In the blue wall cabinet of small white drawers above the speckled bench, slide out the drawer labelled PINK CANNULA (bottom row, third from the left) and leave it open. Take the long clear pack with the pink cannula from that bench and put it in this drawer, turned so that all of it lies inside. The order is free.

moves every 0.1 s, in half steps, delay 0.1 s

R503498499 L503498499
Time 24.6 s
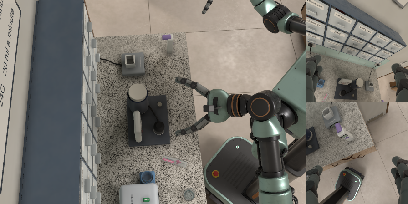C565 R555847541462590480522531593126t500425646i512574647m488574647e628824499 L512736354416550520496456590126t500575645i512426647m488426647e576752278

R503492499 L503492499e500492500
R503478499e500480500 L503478499e499480502
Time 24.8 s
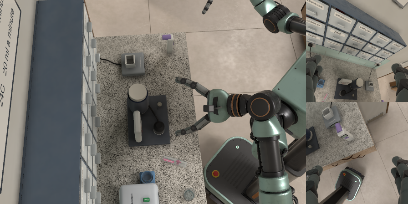C565 R555847541462590480523531593126t500425646i512574647m488574647e627824499 L512736354416550520496456590126t500575645i512426647m488426647e576751278

R503462499e500464500 L504462498e500464500
R503452499e499454502 L505452499e504452500
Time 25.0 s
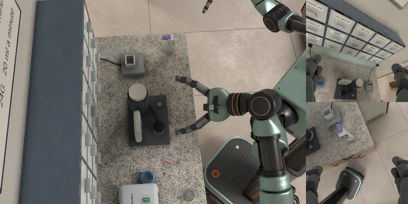C565 R555843541462590480522531593126t500425646i512574647m488574647e627820499 L512732354416550520496456590126t500575645i512426647m488426647e577748278

R503452499e500452500 L505454499e497454501
R503462499e500460500 L504462500e491464499
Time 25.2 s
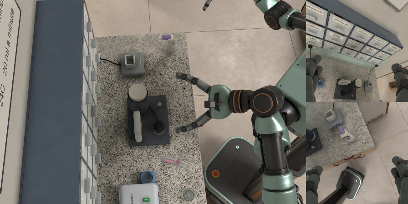C565 R555837541462590480522530593126t500425646i512574647m488574647e627815499 L512726354416550520496456590126t500575645i512426647m488426647e577743278

R503482499 L503480499
R501496498
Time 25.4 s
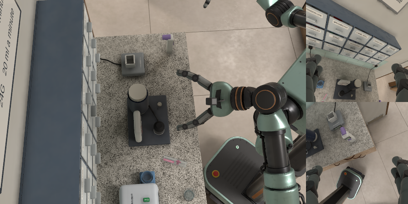C565 R555836541462590480523530593126t500425646i512574647m488574647e628813499 L512725354416550520496456590126t500575645i512426647m488426647e576740278

hold
hold
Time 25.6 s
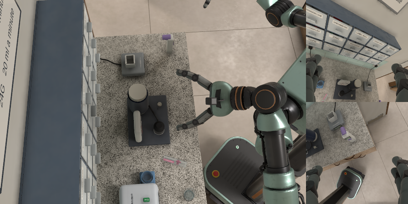C565 R555836541462590480523530593126t500425646i512574647m488574647e627813499 L512725354416550520496456590126t500575645i512426647m488426647e576740278

hold
L484496518503506495500t500497500i500504500m500504500
L462494540508512491500t500488500i500512500m500512500
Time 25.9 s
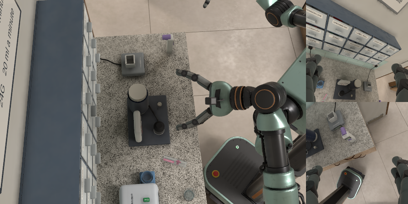C565 R555836541462590480522530593126t500425646i512574647m488574647e627813499 L511725355417551522496456590126t500575646i512427647m488427647e576740278

L438496563512516484500t500488500i500512500m500512500
L427498577515520483500t500489500i500511500m500511500
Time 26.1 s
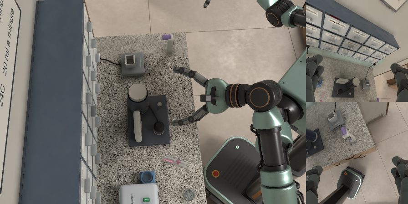C565 R555836541462590480523530593126t500425646i512574647m488574647e627813499 L505725361421554529499452588112t500566646i512436647m488436647e572735280

L426502584518522483500t500493500i500511500m500511500
L428504587519524484500t500494500i500511500m500511500
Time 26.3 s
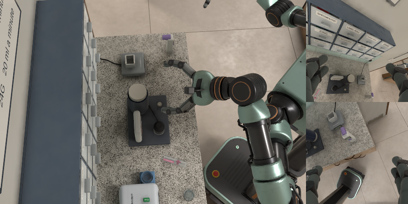C565 R555836541462590480523530593126t500425646i512574647m488574647e627813499 L497725370427558537502447585102t500561646i512441647m488441647e568729284

L434508586520522486500t500495500i500511500m500511500
L434512589523522488500t500494500i500511500m500511500
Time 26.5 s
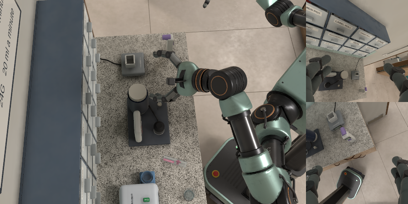C565 R555836541462590480523530593126t500425646i512574647m488574647e627813499 L489726379434559547505442581092t500557646i512448647m488448647e565723288

L438518586525522490500t500493500i500511500m500511500
L436524590525522490500t500492500i500511500m500511500
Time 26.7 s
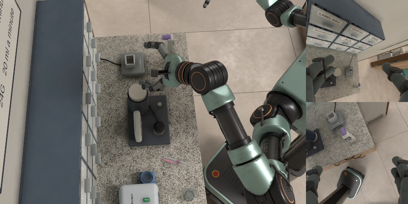C565 R555836541462590480523530593126t500425646i512574647m488574647e628813499 L484728386439558554508436577085t500555646i512453647m488453647e560720293

L440532587526520492500t500491500i500512500m500512500
L442540589529518494500t500491500i500512500m500512500
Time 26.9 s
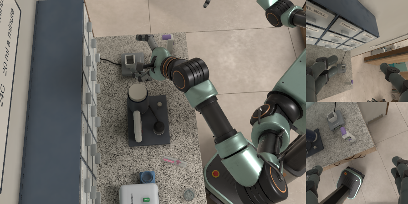C565 R555836541462590480523530593126t500425646i512574647m488574647e628813499 L476731398447554565511428569071t500549646i512461647m488461647e555717298

L445550586533516496500t500491500i500512500m500512500
L451556578533512499500t500491500i500512500m500512500
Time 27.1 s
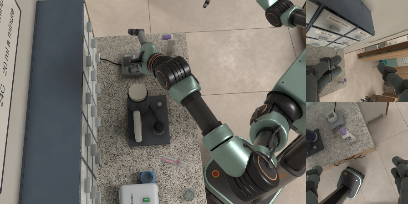C565 R555836541462590480523530593126t500425646i512574647m488574647e628813499 L471735405451550571513423562061t500545646i512466647m488466647e548716302

L461564565534506502500t500489500i500512500m500512500
L470566554535504505500t500488500i500506500m500506500
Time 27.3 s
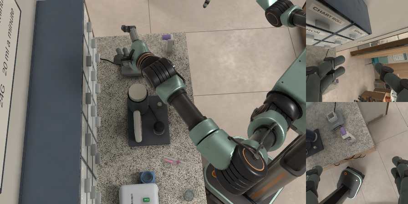C565 R555836541462590480523530593126t500425646i512574647m488574647e628813499 L466741413453541578514416553049t500540646i512473647m488473647e542718305

L482558538529502506500t500488500i500505500m500505500
L488550523522498506500t500487500
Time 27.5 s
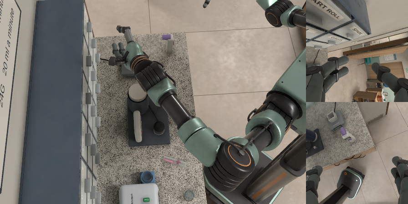C565 R555836541462590480523530593126t500425646i512574647m488574647e628813499 L462748419454531583516411543038t500532646i512478647m488478647e537722307

L493546515518494504500t500496499i500505499m500505499
L498548511518494504500t500489496i500510497m500510497
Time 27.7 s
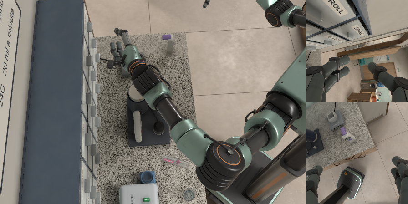C565 R555836541462590480523530593126t500425646i512574647m488574647e628813499 L460754421452523584517408535027t500524646i512480647m488480647e534725307

L499558506522490506500t500497500i500501500m500501500
L499568497524486507500i500498500m500498500
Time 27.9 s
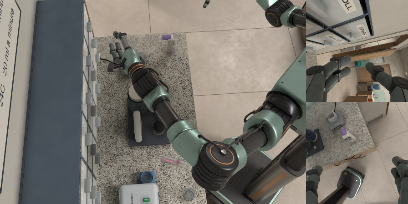C565 R555836541462590480523530593126t500425646i512574647m488574647e628813499 L459760423449516584518406529018t500520644i512485645m488485645e530729308

L500578481526478507500i500495501m500495501
L504580467526472504500
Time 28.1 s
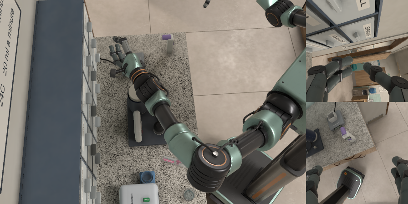C565 R555836541462590480523531593126t500425646i512574647m488574647e628813499 L459766422445510583519405524022t500521646i512482646m488482646e527737306

L507572453524466503500
L511566443520464503500
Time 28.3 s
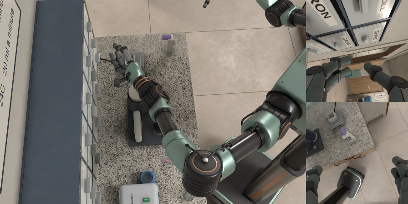C565 R555836541462590480523530593126t500425646i512574647m488574647e628813499 L458775418436502577518403517024t500521646i512480646m488480646e525745304

L515556437515462502500
L518552432513462498500
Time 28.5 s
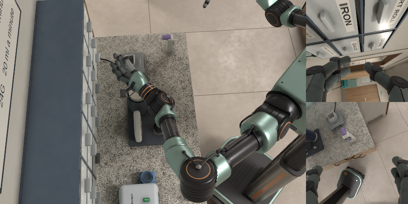C565 R555836541462590480522530593126t500425646i512574647m488574647e628813499 L459781413427496568517402513024t500521646i512480646m488480646e524753302

L520548425511460497500e520608463
L517544422511460497500
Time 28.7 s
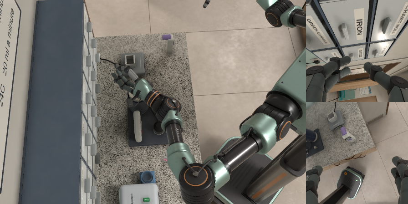C565 R555836541462590480522531593126t500425646i512574647m488574647e628813499 L461788404416494554514401510024t500521646i512480646m488480646e526764298

L517542419511460497500
L517536419509462496500e510524492
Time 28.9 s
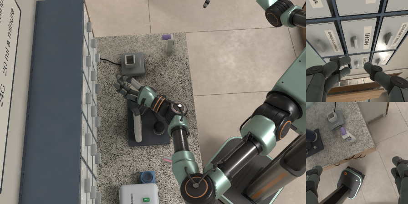C565 R555836541462590480522531593126t500425646i512574647m488574647e628813499 L462792397411493544512401509024t500521646i512480646m488480646e529773296

L516534416508460495500e498490499
L515532413507460497500e497490501
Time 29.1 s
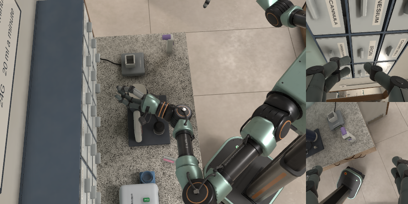C565 R555836541462590480523530593126t500425646i512574647m488574647e628813499 L463797386404494528508401507024t500521646i512480646m488480646e529772296

L509530412507460497500e513526489
L506528410508460495500e530560481
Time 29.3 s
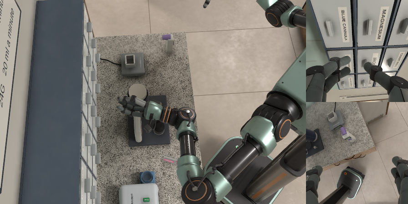C565 R555836541462590480523531593126t500425646i512574647m488574647e628813499 L464800380402494518507400506024t500521646i512480646m488480646e530774295

L502528408508460495500e537576481
L499530408507460497500e540572484
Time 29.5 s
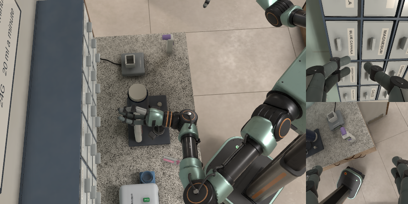C565 R555836541462590480522531593126t500425646i512574647m488574647e628813499 L464804368400496500504400504024t500521646i512480646m488480646e534781293

L497528412504460498500
L495528415504460498500
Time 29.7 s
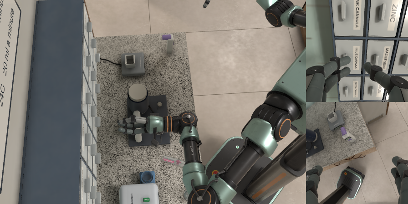C565 R555836541462590480522530593126t500425646i512574647m488574647e628813499 L464807359401497487502400503024t500521646i512480646m488480646e537787292

L494526417504460498500
L495524424504464498500
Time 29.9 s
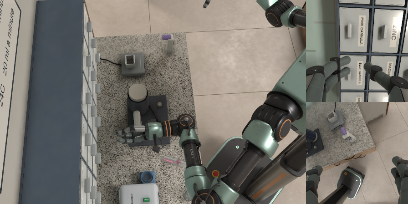C565 R555836541462590480523530593126t500425646i512574647m488574647e628813499 L463810352403498476501400502024t500521646i512480646m488480646e540792292

L495518439504470498500
L498514454503478499500
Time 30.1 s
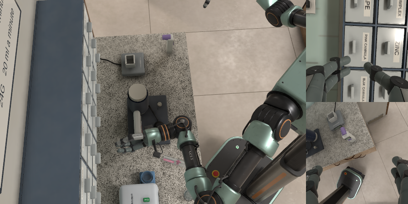C565 R555836541462590480523531593126t500425646i512574647m488574647e628813499 L462813345407499464500400501024t500521646i512480646m488480646e541795292

L501506472502486501500
L503500488
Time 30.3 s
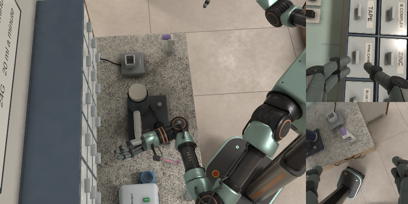C565 R555836541462590480523530593126t500425646i512574647m488574647e628813499 L462814340410500457500400500024t500521646i512480646m488480646e542798293

hold
hold
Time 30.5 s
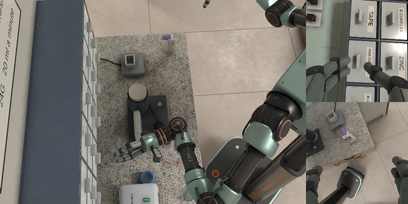C565 R555836541462590480523530593126t500425646i512574647m488574647e628813499 L462814340410500457500400500024t500521646i512480646m488480646e542798293

hold
hold
L504496498
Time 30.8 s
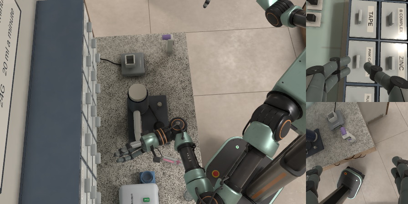C565 R555836541462590480523530593126t500425646i512574647m488574647e628813499 L462814340410500457500400500024t500521646i512480646m488480646e542798293

L507494497
hold
